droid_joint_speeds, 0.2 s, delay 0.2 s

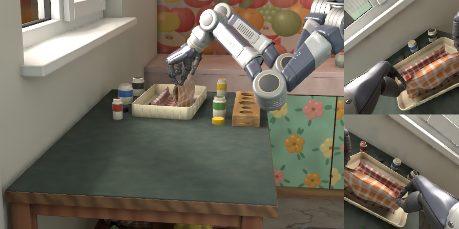R joints -48 55 52 95 -34 -90 -11, 566 -97 892, 1 13 -99, 100 -8 0, 0, tips 14 38 124, 17 52 124, 7 45 63, -10 43 56, -22 42 51. L joints 25 57 -51 91 33 -88 36, 580 98 892, -1 -13 -99, -100 7 0, 0, tips 16 -42 123, 16 -57 124, 6 -45 63, -10 -43 56, -22 -42 51. Torso joints 480. Base. Camera 368 1914 1278, 12 -96 -26, -99 -13 0

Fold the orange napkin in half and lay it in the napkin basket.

[0.07, -0.04, 0.03, -0.19, 0.07, 0.18, 0.04, 1.00, 0.000, 0.000, 0.000, 0.000, 0.000, 0.000, 0.000, 0.000, 0.000, 0.000, 0.000, 0.000, 0.000, 0.000, 0.000, -0.04, -0.03, -0.02, -0.20, -0.04, 0.19, -0.07, 1.00, 0.000, 0.000, 0.000, 0.000, 0.000, 0.000, 0.000, 0.000, 0.000, 0.000, 0.000, 0.000, 0.000, 0.000, 0.000, 0.000, 0.000, 0.000, 0.00]
